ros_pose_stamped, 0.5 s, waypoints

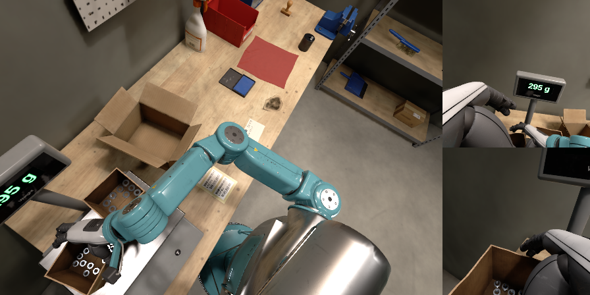R 516 186 1101, -9 57 -82, 99 16 0, 96, tips 15 -22 118, 21 116 119, 4 117 119. L 389 211 1355, 22 -72 -66, -94 -34 7, 96, tips 15 12 123, 21 -106 124, 4 -106 125. Camera 348 25 1678, 9 -40 -91, -84 -53 15
right_pose: {position: {x: 0.5159, y: 0.1855, z: 1.1011}, orientation: {x: -0.619, y: -0.725, z: -0.197, w: 0.230}}
right_gripper: {position: 0.0960}
right_thumb: {thumb_x: 0.0153, thumb_y: -0.0221, thumb_z: 0.1177}
right_index: {index_x: 0.0211, index_y: 0.1164, index_z: 0.1185}
right_middle: {middle_x: 0.0041, middle_y: 0.1173, middle_z: 0.1192}
left_pose: {position: {x: 0.3888, y: 0.2106, z: 1.3550}, orientation: {x: 0.755, y: -0.509, z: 0.320, w: 0.263}}
left_gripper: {position: 0.0960}
left_thumb: {thumb_x: 0.0152, thumb_y: 0.0119, thumb_z: 0.1231}
left_index: {index_x: 0.0212, index_y: -0.1056, index_z: 0.1243}
left_middle: {middle_x: 0.0041, middle_y: -0.1062, middle_z: 0.1253}

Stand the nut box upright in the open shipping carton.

right_pose: {position: {x: 0.5143, y: 0.1920, z: 1.0880}, orientation: {x: -0.619, y: -0.725, z: -0.196, w: 0.230}}
right_thumb: {thumb_x: 0.0153, thumb_y: -0.0209, thumb_z: 0.1181}
right_index: {index_x: 0.0211, index_y: 0.1133, index_z: 0.1200}
right_middle: {middle_x: 0.0041, middle_y: 0.1153, middle_z: 0.1203}
left_pose: {position: {x: 0.3889, y: 0.2108, z: 1.3549}, orientation: {x: 0.755, y: -0.509, z: 0.320, w: 0.263}}
